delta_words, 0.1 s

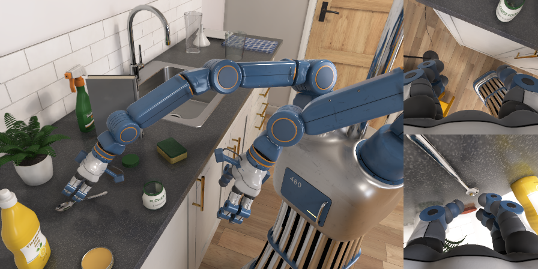R -330 606 610, -61 72 -33, 14 -31 -94, 20, tips 0 -22 116, 15 20 117, -15 20 117. L 71 510 496, -47 88 -2, -4 0 100, 81, tips 0 53 116, 15 -51 118, -15 -51 118. Camera 662, 1 57 82, 100 -2 0

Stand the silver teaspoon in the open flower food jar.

R left 3 down 18 near 2 tipaway 0t500500500i500500500m500500500 L right 0 open 1t500500500i500500500m500500500
